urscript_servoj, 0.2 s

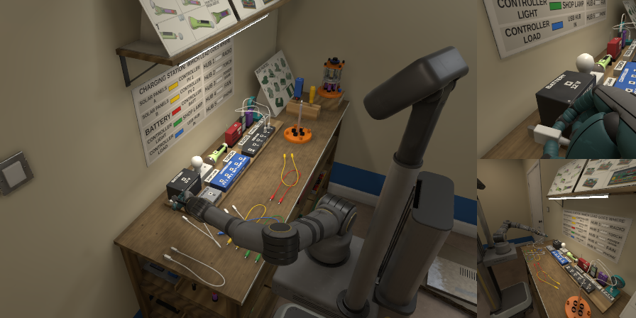R joints -78 72 -74 105 46 13 96, 606 90 142, 75 19 -63, 25 -97 0, 2, tips 14 27 91, 15 45 93, 5 38 53. Torso joints 572. Base. Camera -15 756 1002, 38 -71 -60, -88 -47 0
servoj([-1.3529, 1.2534, -1.2941, 1.8385, 0.8088, 0.2190, 1.6815])
rq_move(250)
set_thumb([0.014, 0.027, 0.091])
set_index([0.015, 0.045, 0.093])
set_middle([0.005, 0.038, 0.053])
set_torso([0.572])
set_base([0.000, 0.000, 0.0000])

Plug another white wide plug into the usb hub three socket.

servoj([-1.2759, 0.8822, -1.1421, 1.9701, 0.6378, -0.0557, 1.4647])
rq_move(255)
set_thumb([0.018, 0.048, 0.079])
set_index([0.020, 0.027, 0.079])
